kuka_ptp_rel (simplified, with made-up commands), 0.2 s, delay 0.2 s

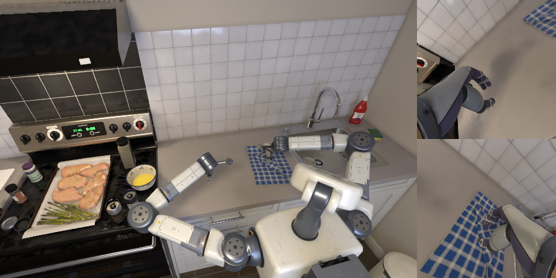R joints 119 37 -115 109 72 -70 84, 581 -145 1001, 1 0 -100, 99 -16 1, 30, tips 15 24 124, 23 70 125, 6 70 126, -10 40 66, -21 39 60. L joints 99 61 -80 124 72 -82 59, 505 214 1035, 0 0 -100, -100 8 0, 30, tips 15 -24 125, 24 -69 125, 6 -69 125, -10 -40 66, -21 -39 60. Torso joints 627. Base. Camera -242 367 1878, 77 -16 -62, -22 -97 -2

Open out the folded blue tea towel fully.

R: PTP_REL {A1 0.48, A2 -2.92, A3 1.33, A4 3.37, A5 0.62, A6 -2.46, A7 5.62}
R: GRIP(30.9)
L: GRIP(30.2)
